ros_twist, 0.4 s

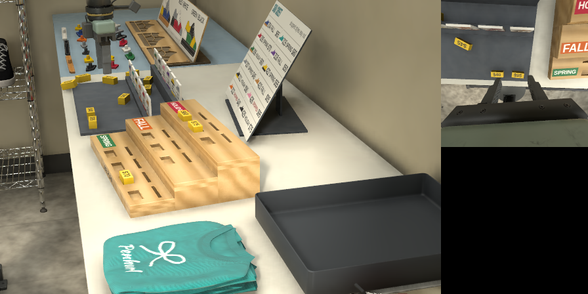R 516 -38 158, 0 0 -100, 13 -99 0, 52. Base. Camera 402 -1854 612, 20 91 -35, 97 -23 -2

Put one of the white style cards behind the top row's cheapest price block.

twist: {linear: {x: 0.076, y: 0.151, z: -0.008}, angular: {x: 0.00, y: 0.00, z: 0.66}}
gripper: {position: 0.027}
cmd_vel: {linear: {x: 0.000, y: 0.000}, angular: {z: 0.000}}
